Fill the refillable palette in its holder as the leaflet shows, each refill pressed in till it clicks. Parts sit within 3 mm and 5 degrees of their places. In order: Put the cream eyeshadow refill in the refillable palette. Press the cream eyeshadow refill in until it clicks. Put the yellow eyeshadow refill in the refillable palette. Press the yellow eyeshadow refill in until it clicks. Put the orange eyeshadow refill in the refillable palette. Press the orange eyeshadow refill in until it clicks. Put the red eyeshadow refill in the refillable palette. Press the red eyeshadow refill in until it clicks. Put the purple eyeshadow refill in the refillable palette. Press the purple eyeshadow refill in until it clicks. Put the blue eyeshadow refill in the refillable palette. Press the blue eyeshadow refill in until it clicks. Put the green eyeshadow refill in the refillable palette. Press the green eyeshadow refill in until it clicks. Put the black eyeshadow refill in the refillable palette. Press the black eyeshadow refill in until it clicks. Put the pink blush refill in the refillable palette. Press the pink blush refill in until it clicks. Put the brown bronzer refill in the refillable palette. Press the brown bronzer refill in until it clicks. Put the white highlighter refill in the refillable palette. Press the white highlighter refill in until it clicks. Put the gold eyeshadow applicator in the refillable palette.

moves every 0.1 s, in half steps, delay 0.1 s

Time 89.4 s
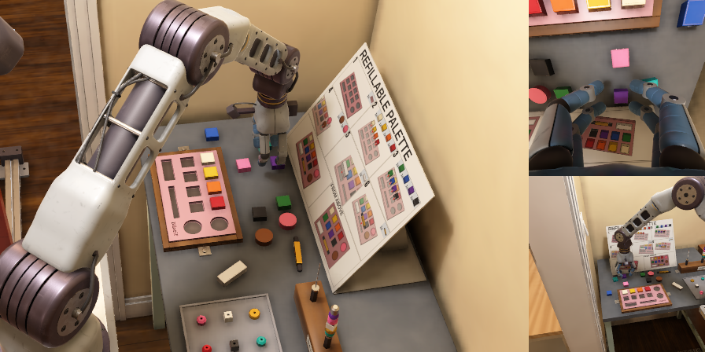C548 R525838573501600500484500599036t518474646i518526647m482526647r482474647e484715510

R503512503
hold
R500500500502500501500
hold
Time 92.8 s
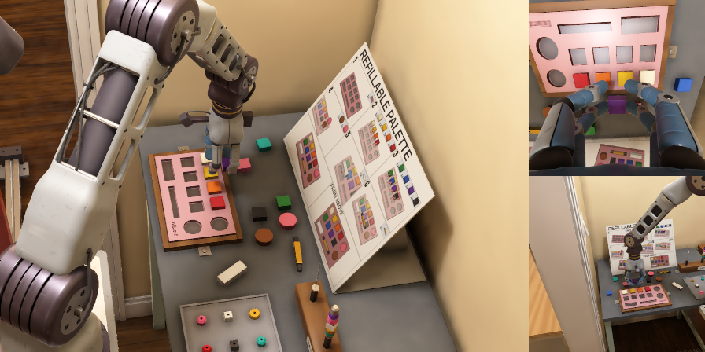C548 R497833558493600499481500598022t518481646i518519646m482520647r482479648e472699503

R437518463498498506500m500495498
R452522473498498506500
R472520484r500505498
R486516491499498504500
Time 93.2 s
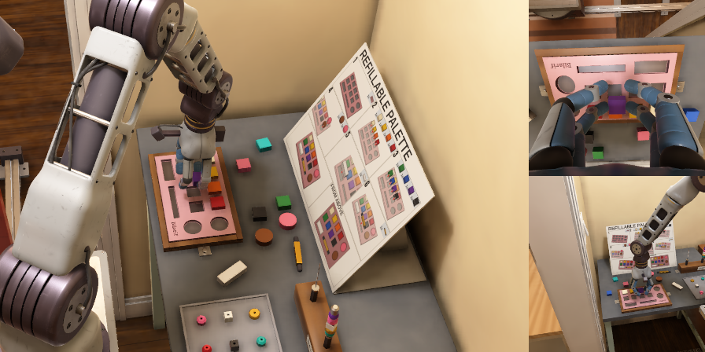C548 R483836550489599498480500598022t518481646i518519646m482520647r482480647e468696502

R495510496
R498504499500500503500m500494498
R500500500r500506498
hold
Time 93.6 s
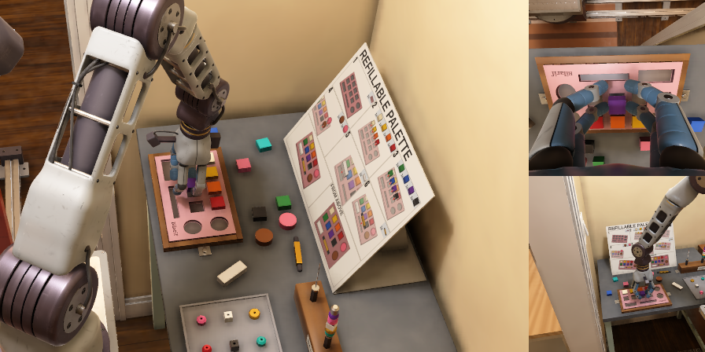C548 R481838549487599497479500598022t518481646i518519646m482520647r482480647e468697503

hold
R500506500m500494498
R500514500m500493498
R500516500r500507498
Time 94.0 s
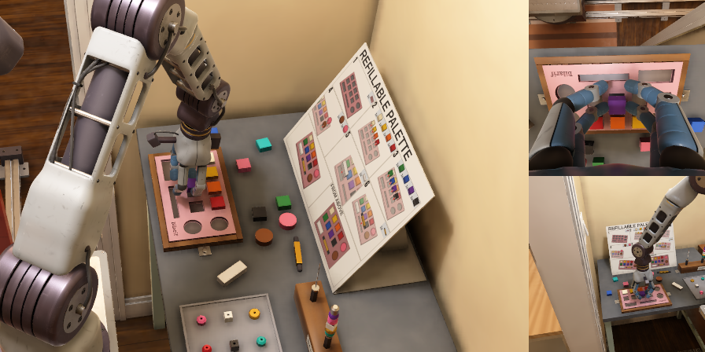C548 R481839549486599497479500598022t518481646i518519646m482520647r482480646e468697503

R500514500
R502508501
R502506501
R504502501m500492498
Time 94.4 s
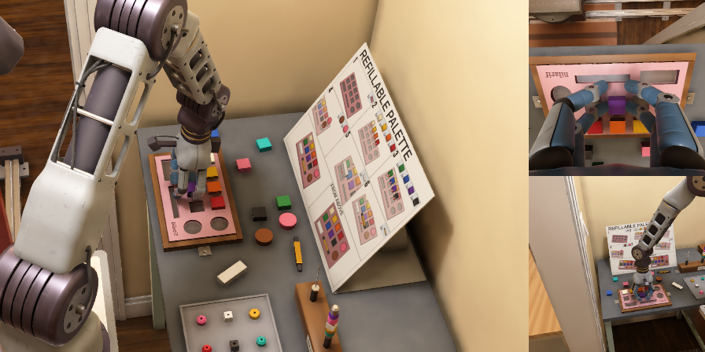C548 R482841549486599497479500598022t518481646i518519646m482520647r482480646e469699505

R506502499t500498500i500503500m500495499r500505499
R504502501t500494500i500507500m500499499r500501499
Rt500494500i500507500m500501499r500499499
R500502500m500502499r500498499
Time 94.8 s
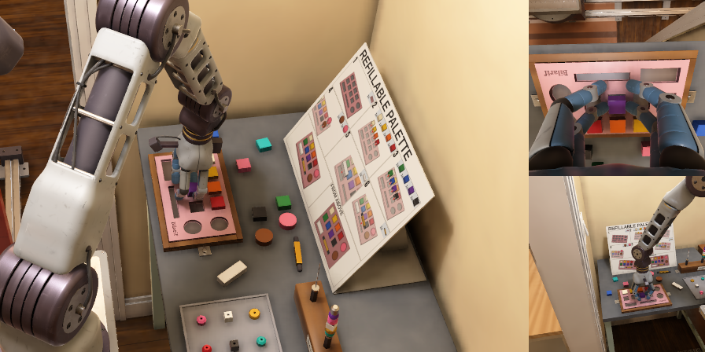C548 R482842549486599497480500598029t518477646i518522646m482520647r482479646e470700505

Rt500498500m500503499r500498499
Rm500503500r500497500
Rm500504500r500497500
Rm500503501r500497501
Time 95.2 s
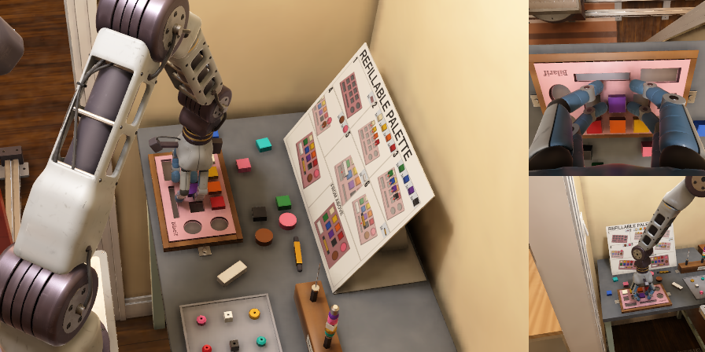C548 R482842549486599497480500598036t518474646i518526646m482523646r482477646e470700505

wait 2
R500494500
R500486503
R498480509
R496480515
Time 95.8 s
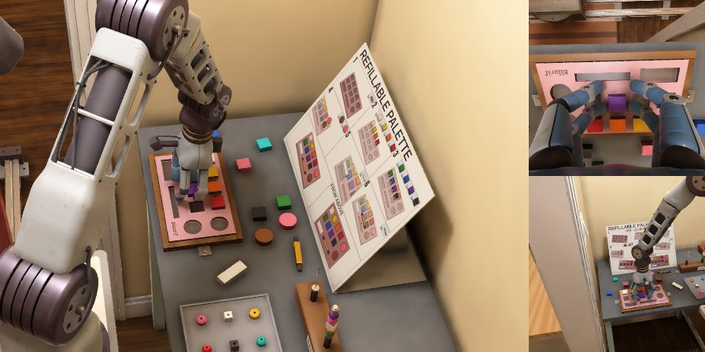C548 R482841549486599497480500598036t518474646i518526646m482526647r482474646e469699504

R491488524
R490498531
R491508526
R496512515
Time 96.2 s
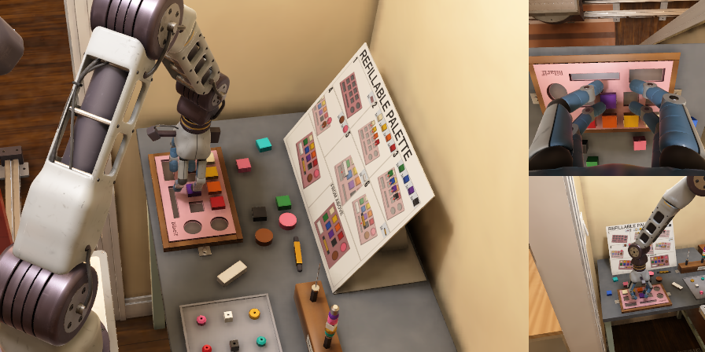C548 R481838553486599497480500598036t518474646i518526646m482526647r482474646e468699505

R499518504
R500520500
R500522500
R500524500r500499502
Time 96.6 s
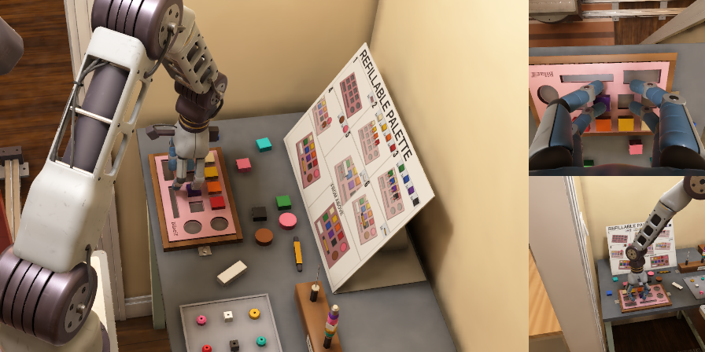C548 R480841555487599497480500598036t518474646i518526646m482526647r482475645e468701507

R499522502502498501500
Rr500498504
Rr500498505
Rr500498505
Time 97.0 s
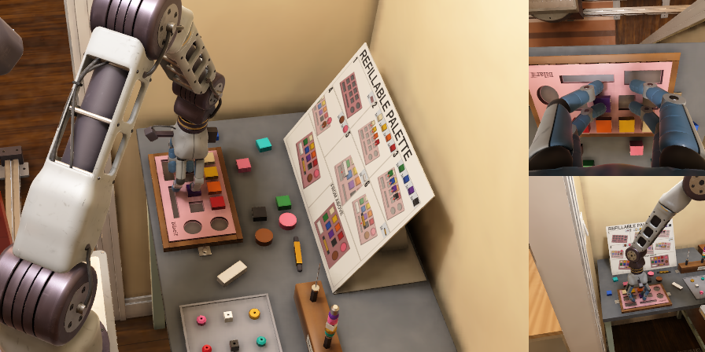C548 R480841555488599496480502598036t518474646i518526646m482526647r482475643e467701508

R500518503r500497506
R502508504r500497506
R502496510r500497506
R507480526503500503500
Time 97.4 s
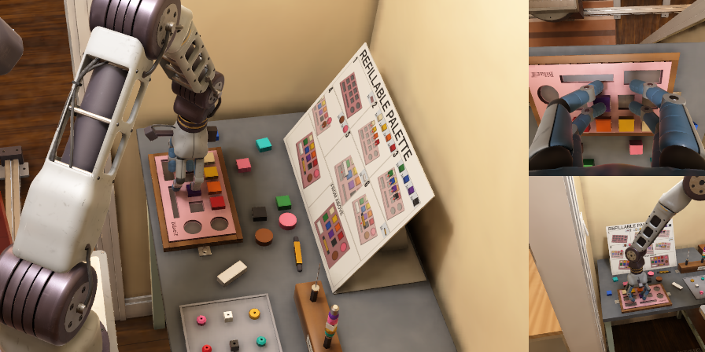C548 R480841555489599496479502598036t518474646i518526646m482526647r482475646e467701507

R512468549503500500500
R515466567503500497500r500501499
R517474579504500495500r500502497
R520484589502502494500r500502497
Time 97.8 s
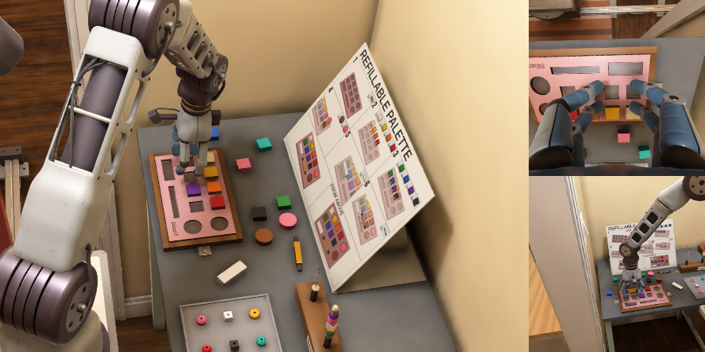C548 R482835564489599497480501598036t518474646i518526646m482526647r482472650e466702508

R520494592502502494500
R520506589502502491500
R517514579502502491500
R515522564502502491500
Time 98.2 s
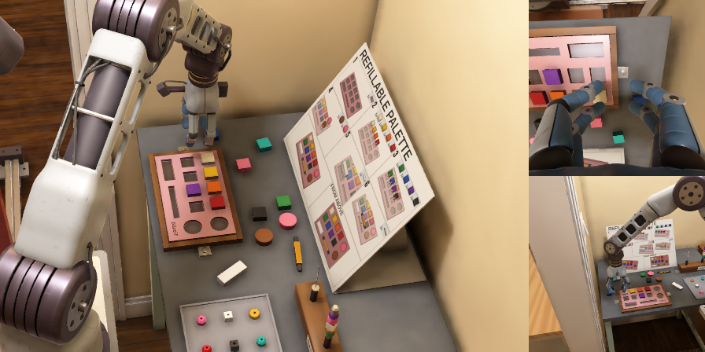C548 R486834582494600498481501598036t518474646i518526646m482526647r482474647e466710515

R512526549504502493500
R505524528
R503518513502500494500
R500510503
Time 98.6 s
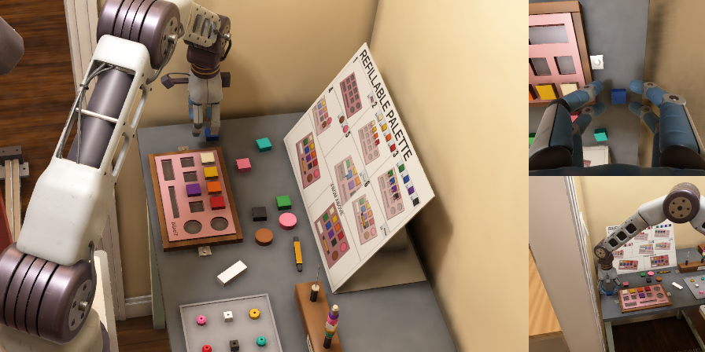C548 R489839593498600499482500598036t518474646i518526646m482526647r482474647e466719521

R499504502501500498500
hold
hold
R500512500
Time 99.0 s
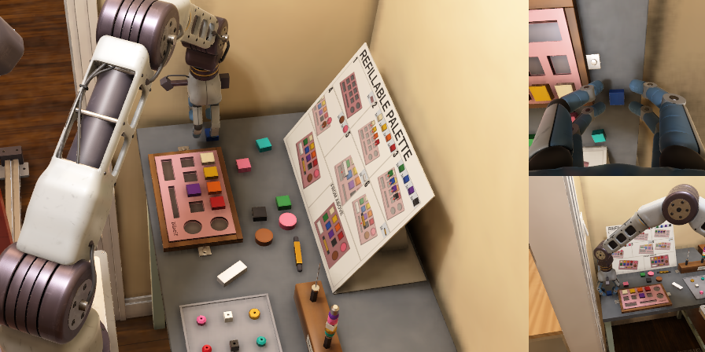C548 R489840593500600500482500598036t518474646i518526646m482526647r482474647e466720522

R500522500
R500528500
R500524500
R500522500
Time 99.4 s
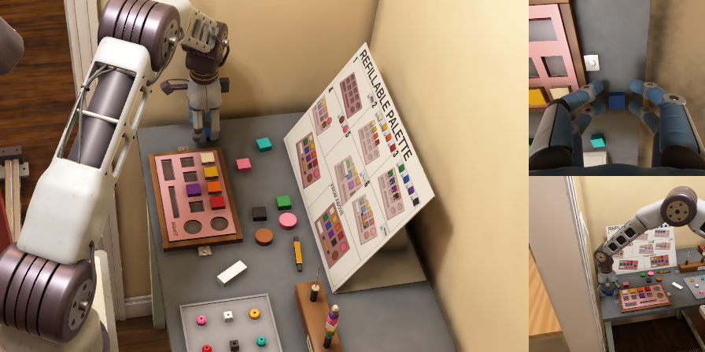C548 R489843593500600500482500598036t518474646i518526646m482526647r482474647e466722523

R500514500
R500506500
hold
Rt500501500i500499500m500498500r500502500
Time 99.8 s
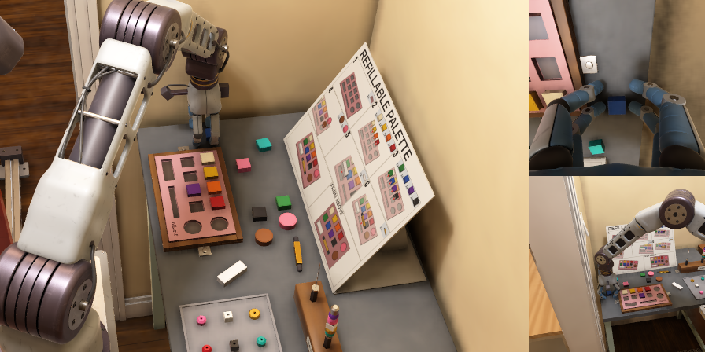C548 R489847593500600500482500598036t518474646i518526646m482526647r482474647e466723524

Rt500505500i500495500m500495500r500506500
hold
Rt500505500m500495500r500505500
Ri500497499m500496499r500504498
Rt500510497i500485495m500484495r500516494
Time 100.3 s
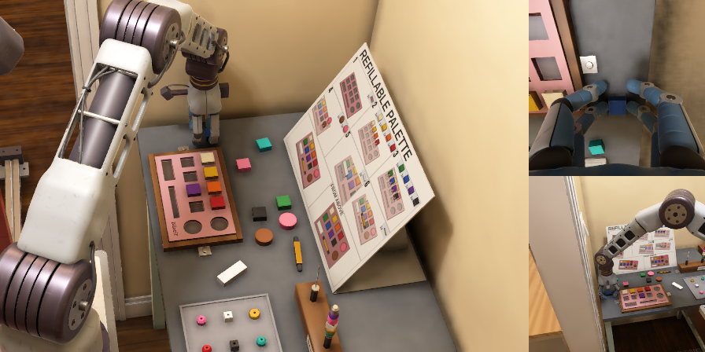C548 R489847593500600500482500598027t518479646i518522646m482522647r482479647e466723524

R500498500t500518493i500474489m500473488r500528488
R500486497t500517492i500474488m500471487r500529487
R499472492t500493503i500510504m500499500r500500501
R493454474499498502500m500499501r500499501
